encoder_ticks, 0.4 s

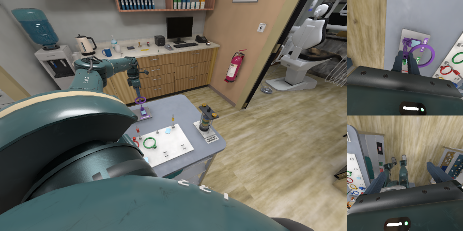R joints 134 56 -105 118 -59 98 -119, 351 -224 409, 0 0 -100, 0 -100 0, 110. L joints 84 75 -103 41 -76 77 -56, 373 709 151, 0 -1 -100, -35 -94 1, 14. Torso joints 483. Base. Head 46 44. Camera 86 59 595, 50 52 -69, 72 -69 0
3568,2681,849,3387,1376,3160,692,110,3005,2905,875,2515,1181,2922,1411,14,483,0,0,2048,2577,2548

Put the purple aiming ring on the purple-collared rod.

3567,2678,849,3385,1377,3160,692,110,2988,2897,875,2502,1193,2911,1404,7,483,0,0,2048,2576,2548
